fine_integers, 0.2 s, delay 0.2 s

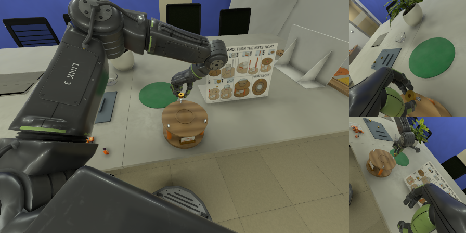R 423 -320 345, -2 -2 -100, 51 86 -2, 36, tips 15 21 125, 23 72 125, 6 73 125, -10 40 66, -22 39 60. L 499 141 162, -4 2 -100, -16 -99 -1, 19, tips 15 -30 124, 24 -64 125, 5 -63 125, -10 -43 56, -22 -42 51. Base. Head 20 50. Camera 94 25 509, 60 22 -77, 34 -94 0
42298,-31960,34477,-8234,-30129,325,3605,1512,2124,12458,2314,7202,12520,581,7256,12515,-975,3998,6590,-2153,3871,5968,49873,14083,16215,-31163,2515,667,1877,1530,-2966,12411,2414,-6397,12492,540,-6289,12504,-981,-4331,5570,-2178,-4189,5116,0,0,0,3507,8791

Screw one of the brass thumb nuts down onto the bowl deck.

42309,-31975,34459,-8233,-30126,340,3623,1531,2135,12479,2315,7186,12517,579,7272,12521,-969,3999,6502,-2133,3864,5969,49807,14092,15300,-31136,2494,737,379,1563,-4611,11936,2301,-5776,12306,533,-5422,12129,-992,-4357,5550,-2128,-4160,5153,-4,6,0,3507,8788
